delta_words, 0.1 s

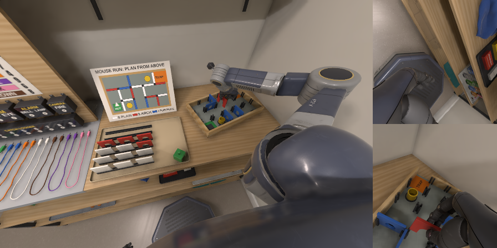R 210 470 553, -9 98 19, 89 0 45, 4, tips 15 37 124, 24 55 126, 7 56 126, -10 40 64, -22 39 58. L -256 779 -120, 87 14 47, 31 -90 -30, 96, tips 15 12 123, 21 -106 124, 4 -106 125, -13 -107 122, -28 -104 102. Base. Head -25 52. Camera 1465, 0 79 61, 100 0 0

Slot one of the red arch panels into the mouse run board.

R right 2 down 4 near 1 tipaway 0 close 4t500502499i500499499m500499499r500500500l500500501 L right 0 tipaway 0 B500500500
